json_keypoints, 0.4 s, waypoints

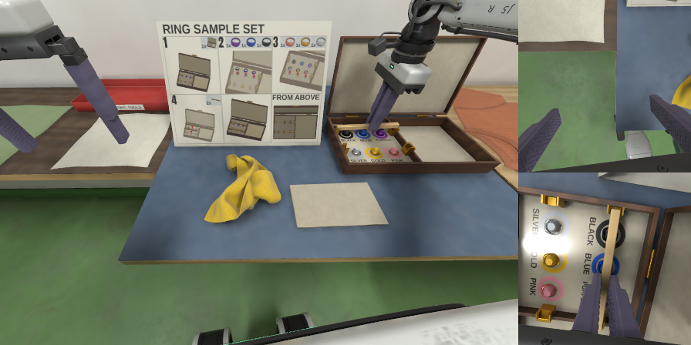R 557 -398 55, 0 -1 -100, 99 -14 0, 11. L 430 241 180, 0 0 -100, 0 -100 0, 128. Base. Head -9 49. Camera 147 -11 374, 65 -10 -75, -15 -99 0
{"right": {"points": [556.6, -397.1, 175.0, 541.4, -395.6, 55.0, 572.0, -399.8, 55.0]}, "left": {"points": [430.3, 240.9, 300.5, 430.4, 166.8, 180.6, 430.3, 314.8, 180.4]}, "base": [0.0, 0.0, 0.000], "head": [-0.150, 0.851]}

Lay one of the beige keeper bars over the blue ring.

{"right": {"points": [556.5, -395.7, 167.3, 543.8, -393.0, 47.3, 569.6, -396.5, 47.3]}, "left": {"points": [430.5, 240.9, 300.7, 430.6, 166.9, 180.8, 430.5, 314.9, 180.7]}, "base": [0.1, 0.0, 0.000]}
